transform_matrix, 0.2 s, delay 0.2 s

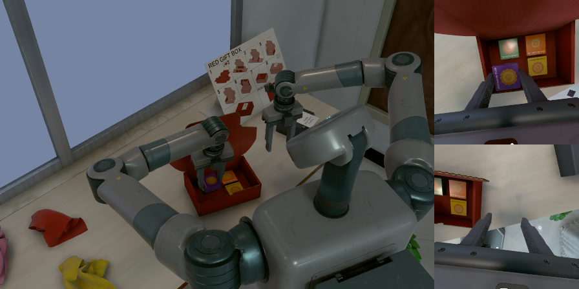R 608 -221 161, 0 -1 -100, -1 -100 1, 70. L 583 50 107, 14 1 -99, 0 -100 -1, 58. Base. Camera -373 413 1233, 68 -28 -68, -38 -93 0
right matrix: 1.000 -0.006 -0.002 0.608 -0.006 -1.000 -0.005 -0.221 -0.002 0.005 -1.000 0.161; gripper: 0.070
left matrix: 0.991 -0.001 0.137 0.583 -0.002 -1.000 0.008 0.050 0.137 -0.008 -0.990 0.107; gripper: 0.058
base: 0.000 0.000 0.000

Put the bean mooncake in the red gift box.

left matrix: 0.990 -0.001 0.140 0.583 -0.001 -1.000 0.003 0.036 0.140 -0.003 -0.990 0.105; gripper: 0.055
